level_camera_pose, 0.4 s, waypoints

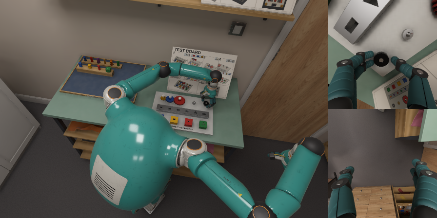R 531 811 288, 0 100 0, 17 0 98, 126, tips 0 -75 146, 12 74 147, -12 74 147. L 331 980 798, 0 100 0, -57 0 82, 38, tips 0 28 146, 12 -27 147, -12 -27 147. Base. Camera 1824, 4 80 60, 100 -5 0
R633703322500600500517500598126t500500500i500500500m500500500 L583745449500600500443500582038t500500500i500500500m500500500 B500500500

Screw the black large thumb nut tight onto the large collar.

L583745449500600500411500545038m500501500
